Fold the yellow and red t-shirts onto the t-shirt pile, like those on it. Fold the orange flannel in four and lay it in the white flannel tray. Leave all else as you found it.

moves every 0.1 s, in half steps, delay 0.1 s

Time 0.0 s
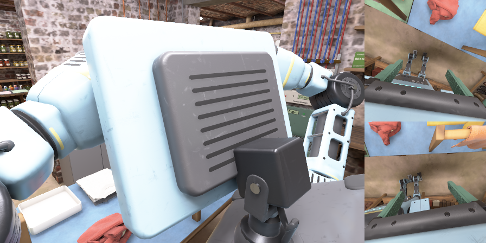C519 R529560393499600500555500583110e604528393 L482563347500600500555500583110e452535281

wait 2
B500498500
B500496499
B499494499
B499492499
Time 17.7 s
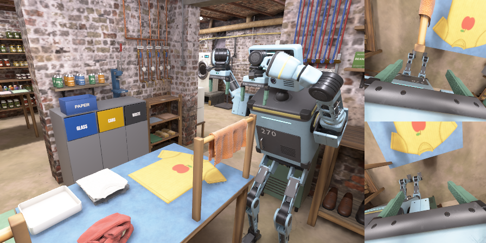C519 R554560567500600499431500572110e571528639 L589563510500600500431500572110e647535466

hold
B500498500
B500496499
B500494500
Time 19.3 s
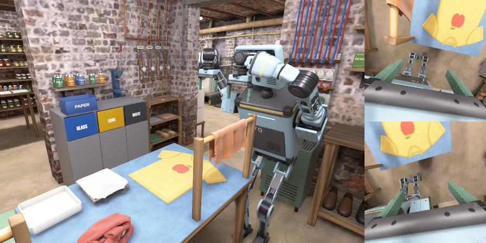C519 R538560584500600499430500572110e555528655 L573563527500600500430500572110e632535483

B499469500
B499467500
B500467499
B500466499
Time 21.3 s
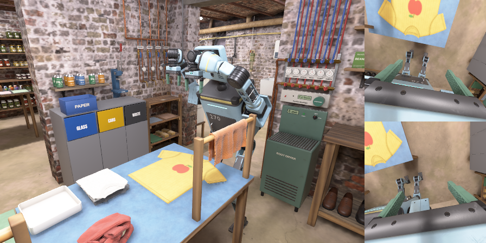C519 R480560645500600499431500572110e496528717 L515563589500600500431500572110e573535545

B500464500
B499465500
B499466500
B499467499
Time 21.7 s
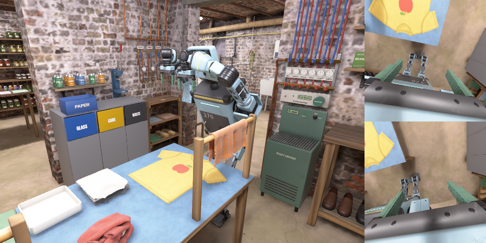C519 R470560655500600499431500572110e488528726 L505563598500600500431500572110e565535554

B500469499
B500470500
B500471500
B499474500
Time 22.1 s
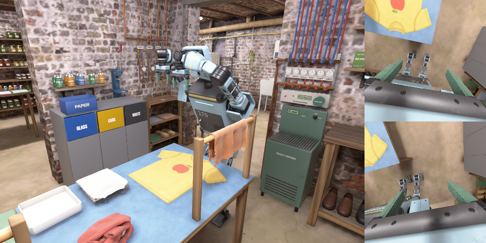C519 R460560665500600499431500572110e478528736 L496563609500600500431500572110e555535564

B499475500
B500477500
B500478500
B500481499
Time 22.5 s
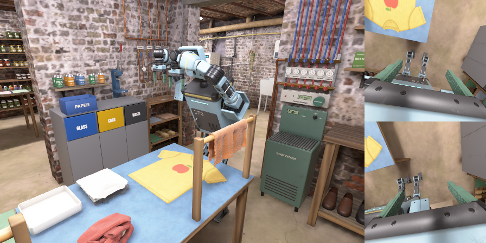C519 R453560673500600499431500572110e471528744 L488563617500600500431500572110e547535572

B499483499
B499485500
B500486500
B500488500
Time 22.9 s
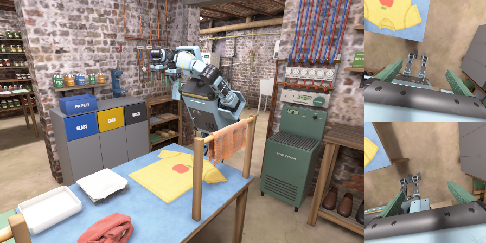C519 R448560679500600499431500572110e466528750 L484563622500600500431500572110e542535578

B500491500
B500494500
B500496500
B500498500
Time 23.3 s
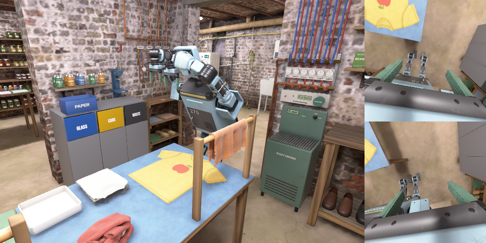C519 R446560682500600499431500572110e462529754 L481563625500600500431500572110e538535581

hold
hold
hold
hold
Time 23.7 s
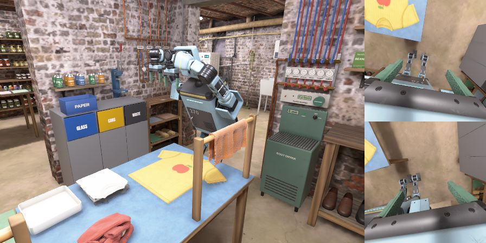C519 R445560682500600499431500572110e462529754 L481563625500600500431500572110e538535581

hold
hold
B500499502
B500497505
B500494508
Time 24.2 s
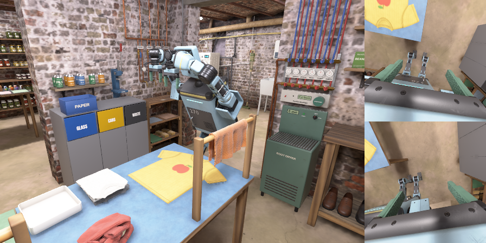C519 R445560681500600499430500572110e462528754 L481563625500600500431500572110e538535581

B500492512
B501490515
B501488518
B501485522
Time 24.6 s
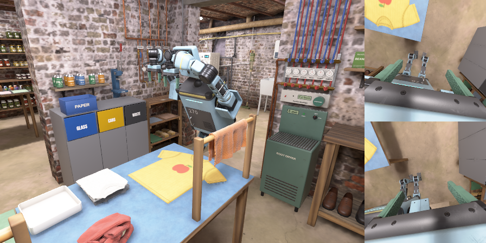C519 R442560680500600499428500569110e457528753 L480563625500600500428500569110e539535583

B500483525
B500481528
B501479531
B502477533
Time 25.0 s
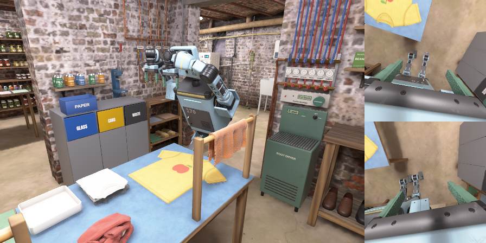C519 R437560676500600499422500563110e446528750 L479563624500600500423500563110e541535587

B502476536
B501474539
B501472542
B502470544
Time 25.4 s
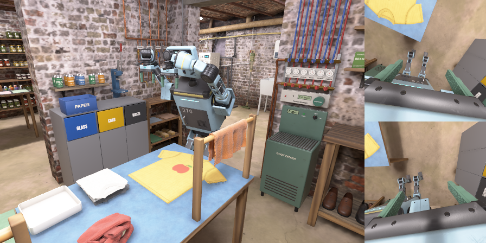C519 R429560669500600499415500552110e426528743 L477563623500600500415500552110e544535596

B502469546
B502468548
B503467550
B503465552
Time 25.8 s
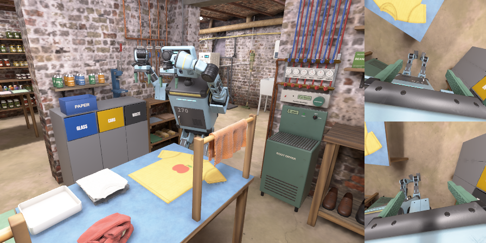C519 R421560661500600499409500541110e412528736 L475563622500600500409500541110e545535602

B502464553
B502463554
B503462556
B503462557
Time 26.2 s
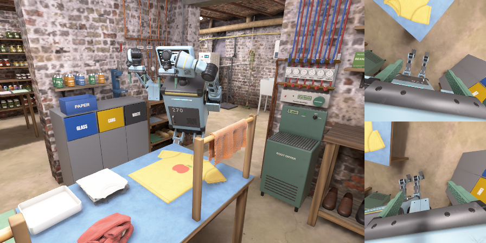C519 R414560650500600499403500525110e393528722 L473563620500600500403500525110e545535612

B503462557
B503460559
B503461558
B503461558
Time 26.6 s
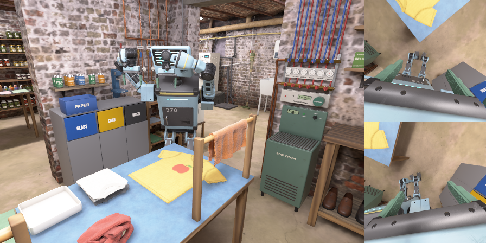C519 R408560636500600499400500507110e374528703 L472563618500600500400500508110e544535622

B503461558
B503460559
B503461559
B503461558
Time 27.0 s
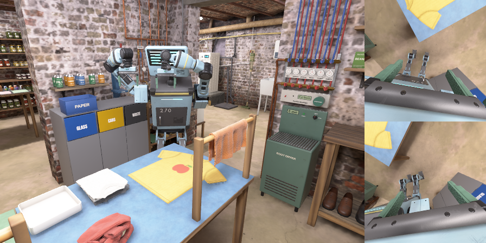C519 R404560620500600499401500487110e356528676 L470563614500600500401500487110e540535635

B503462557
B503462556
B503463554
B502465552
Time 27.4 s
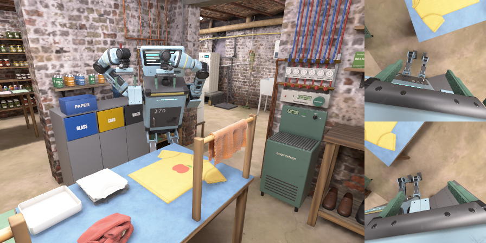C519 R403560605500600500405500470110e346528652 L470563612500600500404500470110e535535644

B502466551
B502467550
B502468548
B502469546
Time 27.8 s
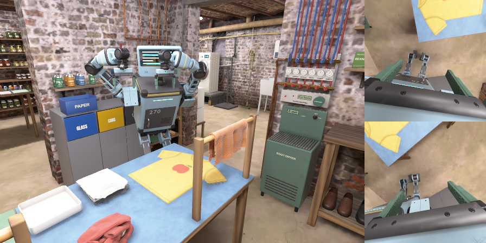C519 R405560593501600500410500456110e341528631 L470563609500600500410500456110e529535651

B502470544
B502472540
B502474538
B501476536
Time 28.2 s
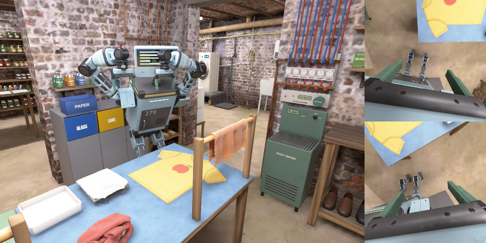C519 R407560583501600500416500446110e340528616 L470563607500600500416500446110e524535655

B501478533
B501480530
B501482527
B501484524
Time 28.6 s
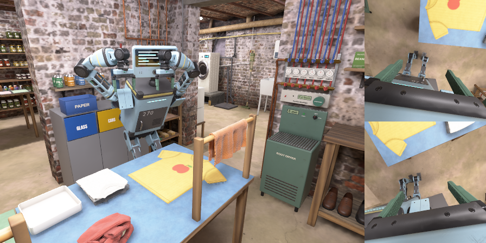C519 R411560575501600500422500437110e340528598 L470563605500600500422500437110e518535659

B501486521
B500488518
B500490514
B500493511
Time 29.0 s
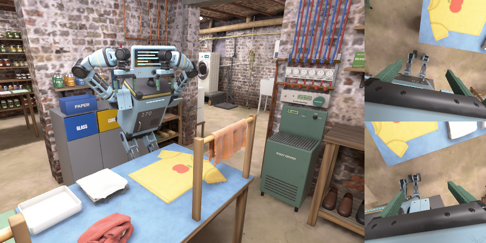C519 R413560571501600500426500433110e341528590 L470563604500600500426500433110e516535661

B500495507
B500497504
hold
B501497500
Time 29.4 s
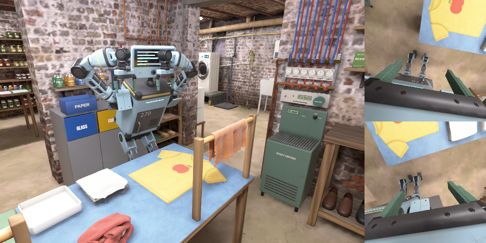C519 R413560570501600500427500432110e341528587 L470563604500600500427500432110e515535662

B503493500
B505488500
B507483500
B508480500
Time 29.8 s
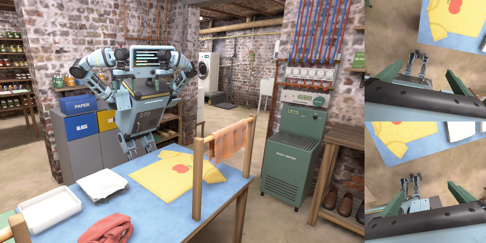C519 R411560565501600500427500432110e339528583 L468563600500600500427500432110e513535657

B509476501
B510474501
B511471500
B512468500
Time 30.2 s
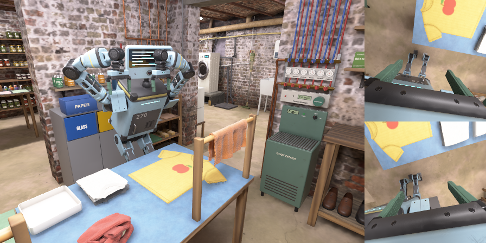C519 R407560556501600500427500431110e336528575 L464563590500600500427500432110e509535649

B513466501
B514464501
B514464500
B515463500
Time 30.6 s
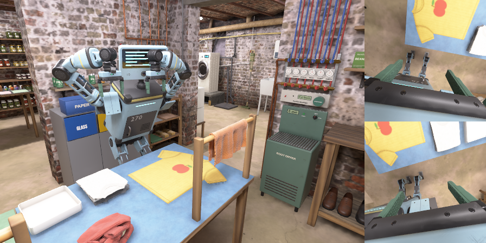C519 R400560541501600500427500431110e329528560 L457563575500600500427500432110e502535635

B515463501
B514463501
B514464501
B513465500
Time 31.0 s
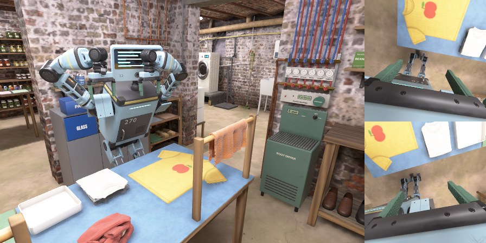C519 R392560523501600500427500431110e320528540 L449563558500600500427500431110e493535615

B513467500
B512469501
B511472501
B509475500
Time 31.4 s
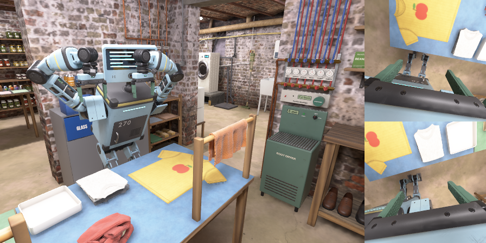C519 R386560509501600500428500431110e314528526 L443563544500600500427500431110e486535602

B508479500
B507483500
B506486500
B504490500
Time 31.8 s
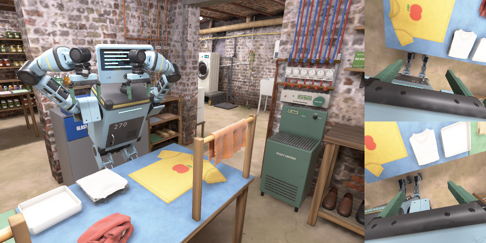C519 R382560501501600500428500431110e310529518 L439563536500600500427500431110e483535594

B502494501
hold
hold
hold
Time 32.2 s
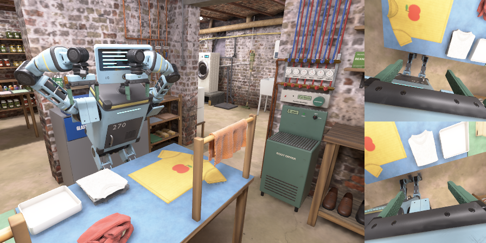C519 R381560500501600500428500431110e309529517 L438563535500600500427500431110e482535592

hold
hold
hold
hold
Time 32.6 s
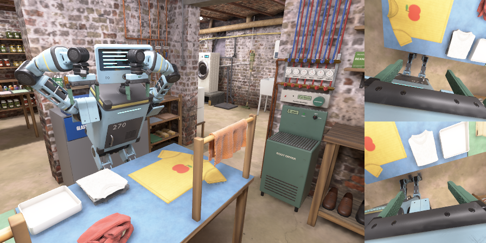C519 R382560500501600500428500431110e309528517 L438563535500600500427500431110e482535593

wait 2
R503502500501502498500
R504504501503504492500
R506504499506506489500
R508506499508508486500e487510500
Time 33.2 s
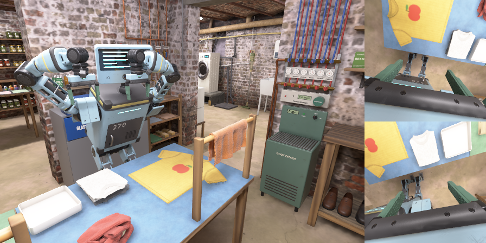C519 R382561500504600501426504432110e309529517 L438563535500600500427500431110e482535593

R513508500509510482500
R517506501512512479500e480516499
R520504501514516476500e478518498
R524504499518518471500e474524495
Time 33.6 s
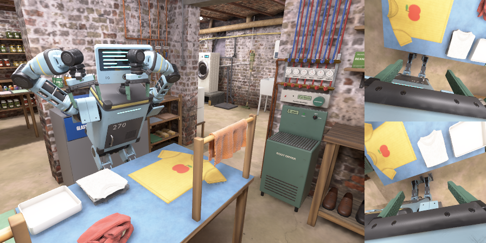C519 R386562500522597510422523442110e304533516 L438563535500600500427500431110e482535593

R527502498522520469500e472528493
R528500497525522466500e471532492
R531494496527524463500e469536491
R533488493531526461500e470540489
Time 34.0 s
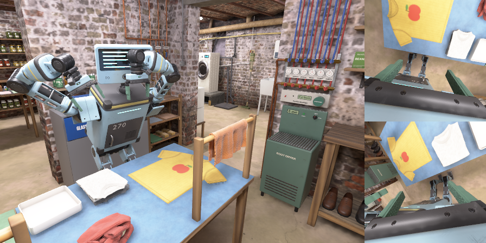C519 R391562499545587520423549459110e299538515 L438563535500600500427500431110e482535593

R536484490537528460500e472544488
R537478486539530460500e473548486
R536472480545532459500e474550485
R534468473551532459500e476554481
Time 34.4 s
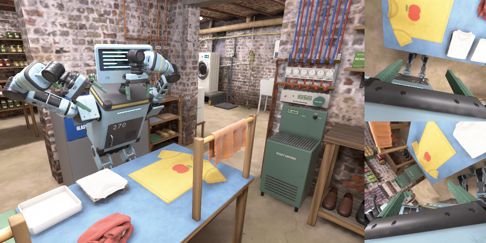C519 R400557496577557529440580499110e292550511 L438563535500600500427500431110e482535593

R532466466554530458500e479556478
R528468461558530459500
R527470453563530463500
R525474446566530465500
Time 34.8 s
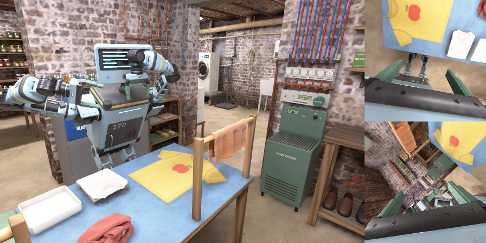C519 R407550487595517525472583548110e288563506 L438563535500600500427500431110e482535593

R523480439572530467500
R522490436575526470500
R525504433575524473500
R529520431579524478500e516562464
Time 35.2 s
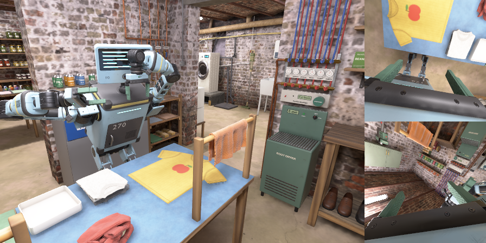C519 R411548475599488508499552585110e288573501 L438563535500600500427500431110e482535593

R532536436579522484500
R536550445580518486500
R543564452580516492500
R549580464578516498500
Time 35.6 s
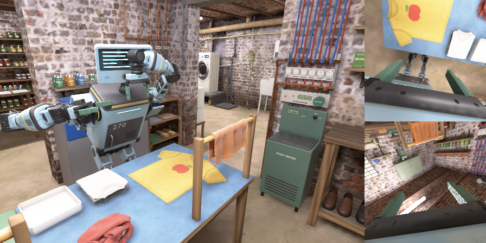C519 R419557461596479482516492598110e293585493 L438563535500600500427500431110e482535593

R551594477576516504500
R551600490575514508500e545530462
R550606501577512512500e550522466
R550606511580514515500e557520463
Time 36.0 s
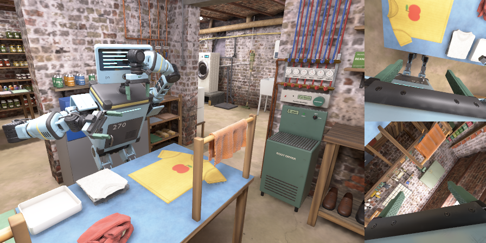C519 R430578457594498465527440576110e302594485 L438563535500600500427500431110e482535593

R551614520583516520500e564518461
R548608530582516522500e567510464
R542604541583518525500e574506467
R534598550579520529500e575500470
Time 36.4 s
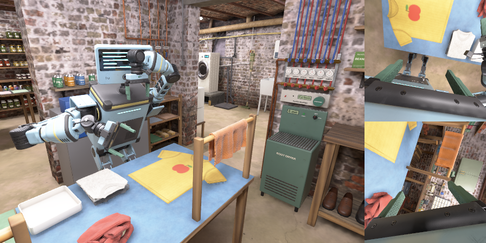C519 R441602463587535464544413522110e316597477 L438563535500600500427500431110e482535593

R524592560574520536500e580494474
R512582566564522538500e576490478
R500572571555522541500e572488483
R491560569545520543500e567484487
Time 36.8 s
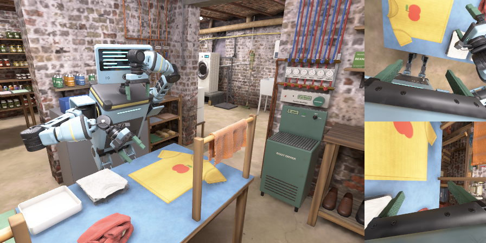C519 R446622476568571480564430469110e333597471 L438563535500600500427500431110e482535593

R482550565536518544500e566480491
R476540560528518542500e561480494
R472532554522518540500e554480497
R471522546516516538500e550478499
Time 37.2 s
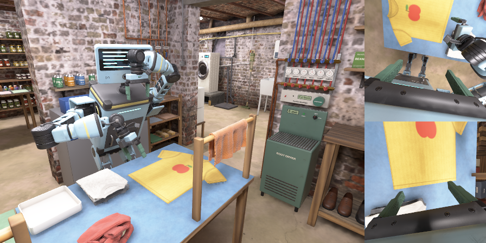C519 R441633492536593495575468442110e349592469 L438563535500600500427500431110e482535593

R469516539513514536500e541482499
R470510532508512532500e537484501
R475506526505510527500e533482503
R478504521503508522500e526482503
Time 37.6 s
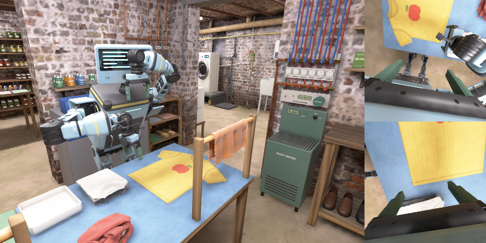C519 R435635500512599499574491433110e358588469 L438563535500600500427500431110e482535593

R482502516502506520500
R486500512502504514500
R489500507501502508500
R495500503499502504500
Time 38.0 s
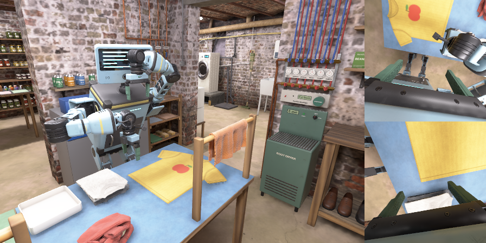C519 R432636503501600500572499431110e361586470 L438563535500600500427500431110e482535593

hold
hold
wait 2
L497500500499500502500
L493502499499500504500
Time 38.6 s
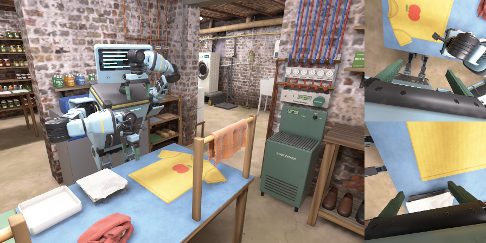C519 R431636503500600500571500430110e362586470 L438563535500600500427500431110e482535593

L488504498501498508500
L484506498500496513500e506504502
L478506498499496517500e509504505
L473506499499496520500e512506504
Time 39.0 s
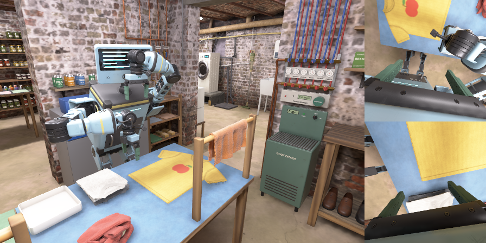C519 R431636503500600500571500430110e362586470 L435564535492600500429494430110e484536593

L467506500499494524500e515508504
L463504499499492527500e518510504
L460500499501490531500e518510504
L454496500503488535500e519512505
